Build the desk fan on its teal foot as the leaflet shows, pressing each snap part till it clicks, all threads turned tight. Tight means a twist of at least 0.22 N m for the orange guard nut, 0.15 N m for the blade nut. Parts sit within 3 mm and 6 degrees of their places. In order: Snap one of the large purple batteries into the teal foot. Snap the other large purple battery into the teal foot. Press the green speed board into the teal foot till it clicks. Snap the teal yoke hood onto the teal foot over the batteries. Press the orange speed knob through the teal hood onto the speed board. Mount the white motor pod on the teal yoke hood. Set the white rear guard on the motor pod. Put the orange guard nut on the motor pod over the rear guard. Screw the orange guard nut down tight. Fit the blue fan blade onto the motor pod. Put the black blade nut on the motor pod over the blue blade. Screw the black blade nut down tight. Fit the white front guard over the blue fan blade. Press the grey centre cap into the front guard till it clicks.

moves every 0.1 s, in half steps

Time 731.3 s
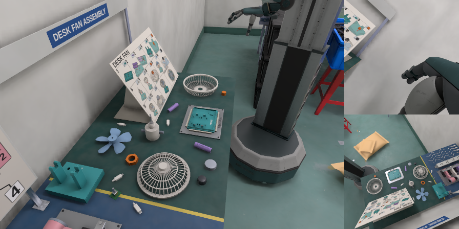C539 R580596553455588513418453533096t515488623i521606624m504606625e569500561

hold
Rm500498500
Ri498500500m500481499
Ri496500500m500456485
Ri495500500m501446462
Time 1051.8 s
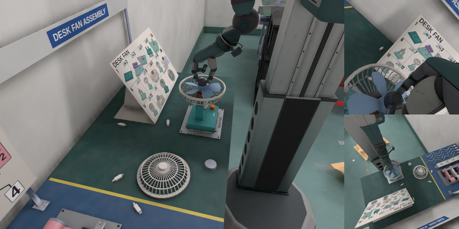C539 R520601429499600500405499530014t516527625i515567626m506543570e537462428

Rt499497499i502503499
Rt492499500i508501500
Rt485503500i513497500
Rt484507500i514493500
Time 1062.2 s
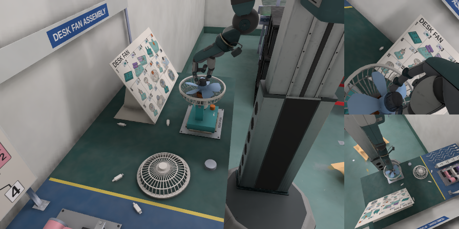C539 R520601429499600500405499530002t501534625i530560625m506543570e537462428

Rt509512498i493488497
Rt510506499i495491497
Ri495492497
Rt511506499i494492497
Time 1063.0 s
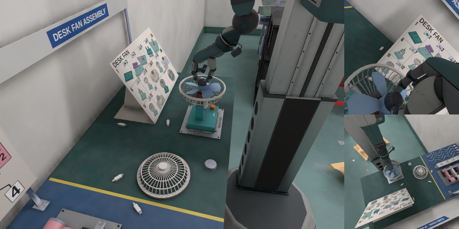C539 R520602429499600500405499530009t510529625i520564626m506543570e537462428

Ri496489497
Rt508513496
Rt503499500i498501500
Rt502495500i499504500
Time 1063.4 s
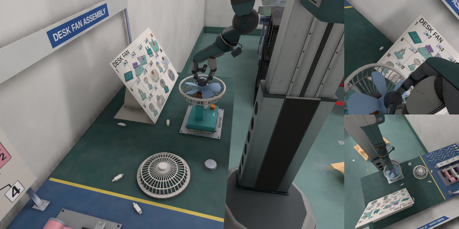C539 R520602429499600500405499530012t516527625i515566626m506543570e537462428

Rt501496500i500504500
Rt495498499i505502499
Rt487502500i511499500
Rt484506500i515495500
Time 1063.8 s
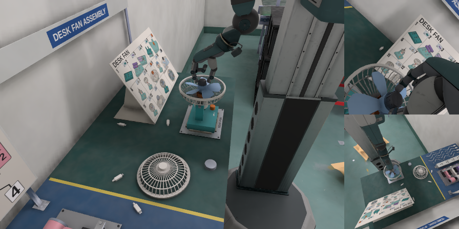C539 R520601429499600500405499530015t507526625i523568626m506543570e537462428

Rt488508500i512493500
Rt496509499i504491499
Rt505511499i497489498
Rt509512499i493488497
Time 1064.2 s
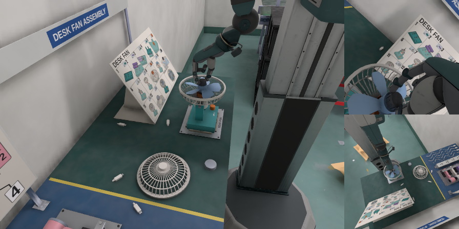C539 R520602429499600500405499530001t501535624i530559625m506543570e537462428

Rt510507500i494491498
hold
Rt510506499i494492497
R500502500t510507498i493492496
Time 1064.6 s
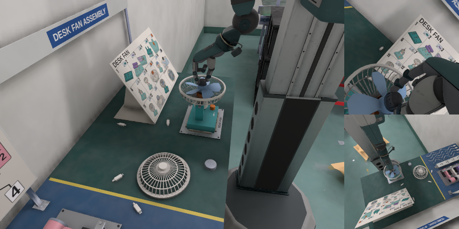C539 R520601429499600500405499530004t504533625i527561626m506543570e537462428

Rt512507497i493492496
Rt512509497i493491496
Rt512510497i494490497
Ri495489497
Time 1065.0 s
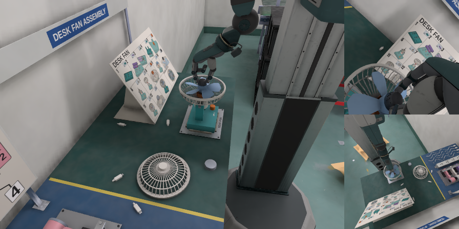C539 R520602429499600500405499530009t511529625i519564626m506543570e537462428

Rt508512496
Rt504499499i498501499
Rt503497500i499504500
Rt502496500i499505500
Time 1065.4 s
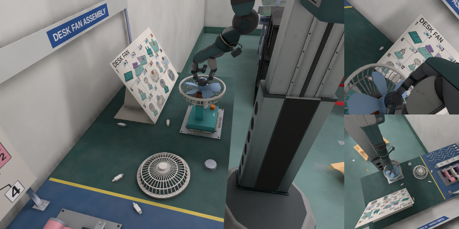C539 R520602429499600500405499530014t517526624i515567626m506543570e537462428

Rt497497500i502503500
Rt490499500i509500500
Rt484504500i514496500
Rt485508500i514493500
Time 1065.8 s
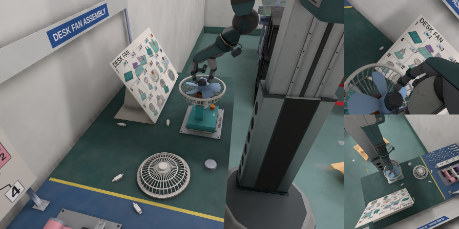C539 R520602429499600500405499530014t504526625i527567626m506543570e537462428

Rt492509499i507492499
Rt501510499i499490498
Rt508512499i494488497
Rt509511499i493489497
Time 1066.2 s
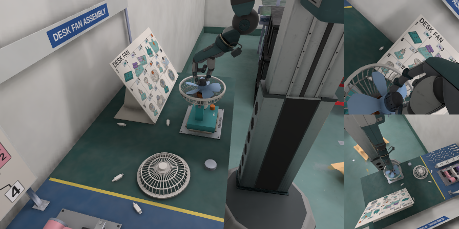C539 R520602429499600500405499530001t501535624i530559625m506543570e537462428

Rt510506500i494492498
Rt511506499
Ri494492497
Rt512507497i494491496
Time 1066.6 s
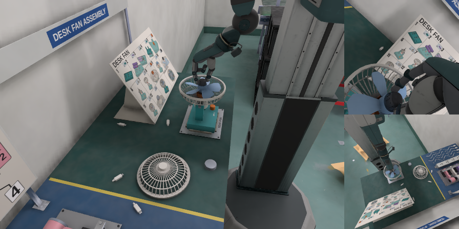C539 R520602429499600500405499530005t505532625i526562626m506543570e537462428

Rt512508497i493491496
Rt512509497i494490496
Rt511511497i495489497
Ri496489497
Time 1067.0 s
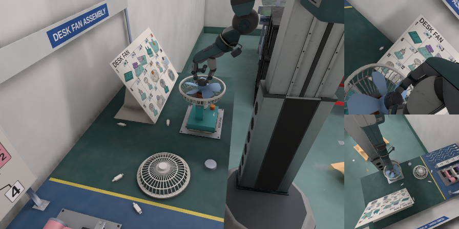C539 R520602429499600500405499530010t514529625i518565626m506543570e537462428

Rt507513496
Rt503498500i498502500
Rt502495500i499505500
Rt500496500i501504500
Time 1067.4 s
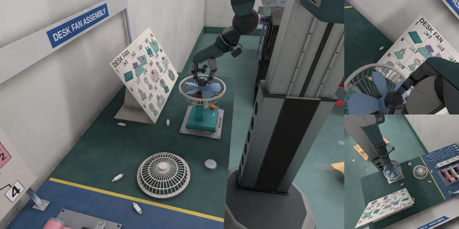C539 R520602429499600500405499530015t517526625i515568626m506543570e537462428

Rt493498500i507502500
Rt486502500i513498500
Rt484507500i515494500
Rt489508499i510492499
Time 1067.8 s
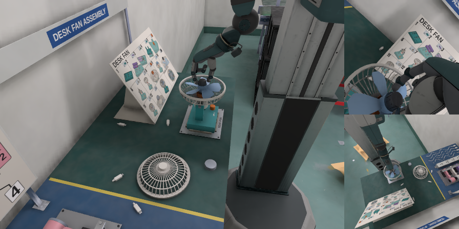C539 R520602429499600500405499530011t502528625i530565626m506543570e537462428

Rt498509499i502491499
Rt505511499i495489498
Rt509512499i493488497
Rt510507500i495491498
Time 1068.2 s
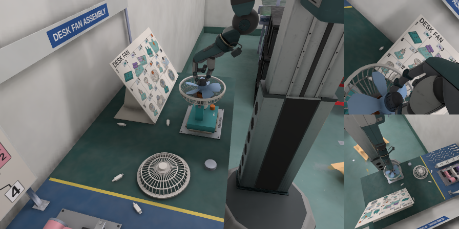C539 R520602429499600500405499530001t502535625i529559626m506543570e537462428

Rt510506499i495492497
Rt510507499i494492497
Rt511507498i493492496
Rt511508497i493492496
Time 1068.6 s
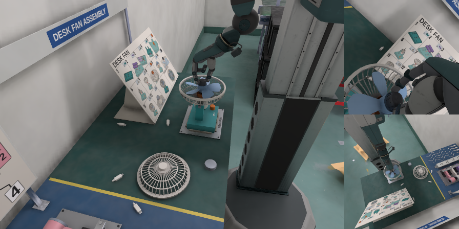C539 R520602429499600500405499530006t506532625i525562626m506543570e537462428

Rt512509497i493491496
Rt512510496i494490496
Ri495489497
Rt509513496
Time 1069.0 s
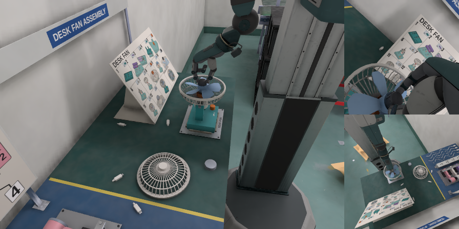C539 R520602429499600500405499530010t514529624i516565626m506543570e537462428

Rt504499500i498501500
Rt502496500i499504500
Rt501496500i500504500
Rt496497500i504503500
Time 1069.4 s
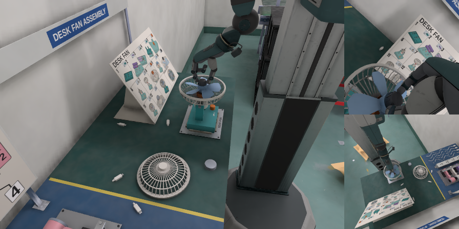C539 R520602429499600500405499530016t517525624i515569626m506543570e537462428

Rt489501500i511499500
Rt484505500i515495500
Rt486508500i513493500
Rt494509499i505492499
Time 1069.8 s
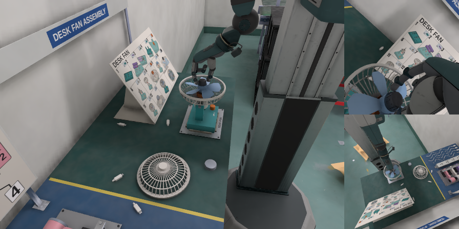C539 R520602429499600500405499530009t500530625i532564626m506543570e537462428

Rt503511499i498490498
Rt508512499i493488497
Rt510507500
hold
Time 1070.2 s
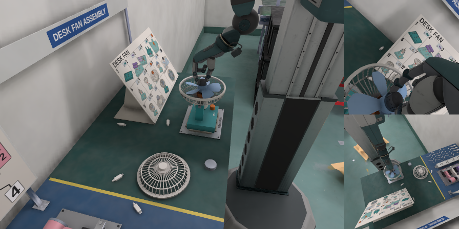C539 R520602429499600500405499530001t502535625i529559626m506543570e537462428

Rt510506499i495492497
Rt511507498i494492497
Rt512507497i493492496
Rt512508497i493492496
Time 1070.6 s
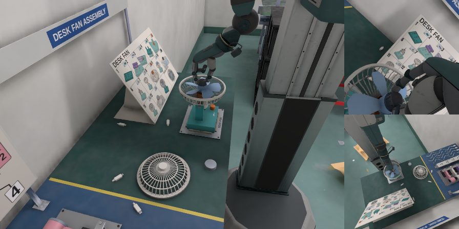C539 R520602429499600500405499530007t507531624i524562626m506543570e537462428

Rt512510497i493491497
Rt511511497i494490497
hold
Rt504500500i497500500
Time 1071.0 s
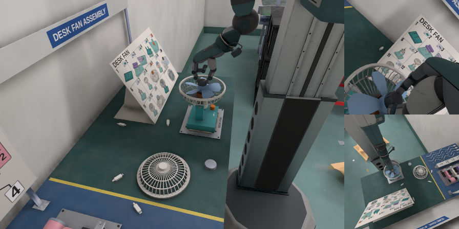C539 R520602429499600500405499530010t515529625i516565626m506543570e537462428

Rt502497500i498503500
Rt502496500i499505500
Rt499497499i502503499
Rt492499499i508501499
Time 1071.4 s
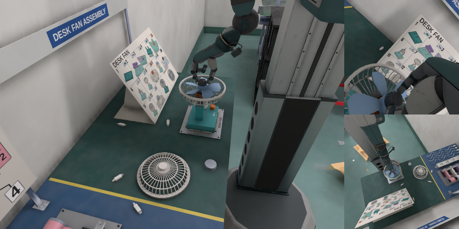C539 R520602429499600500405499530016t516525624i516569626m506543570e537462428

Rt485503500i513497500
Rt484507500i514493500
Rt490508500i509492500
Rt500510499i501491499
